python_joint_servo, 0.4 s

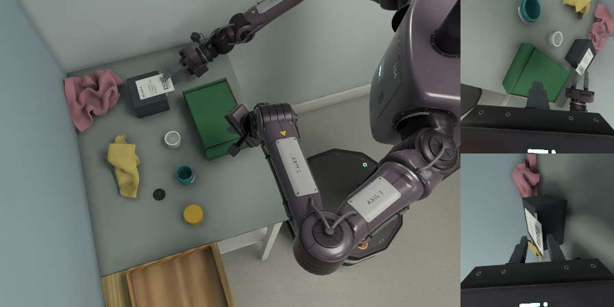R joints 65 36 -94 67 4 6 -10, 739 -96 885, 73 59 -34, -30 -16 -94, 36. L joints 104 51 -107 123 -54 -17 36, 500 98 969, 46 -29 -84, 71 -45 54, 0. Torso joints 717. Base. Camera 404 610 1953, 8 -40 -91, -99 -17 -1
right.servo_j([1.135, 0.629, -1.641, 1.164, 0.075, 0.102, -0.182])
right.gripper.move(0.036)
left.servo_j([1.808, 0.889, -1.860, 2.141, -0.944, -0.288, 0.623])
left.gripper.move(0.000)
torso.move(0.717)
base.move(0.000, 0.000, 0.000)

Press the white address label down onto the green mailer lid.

right.servo_j([1.134, 0.628, -1.640, 1.163, 0.075, 0.098, -0.182])
right.gripper.move(0.000)
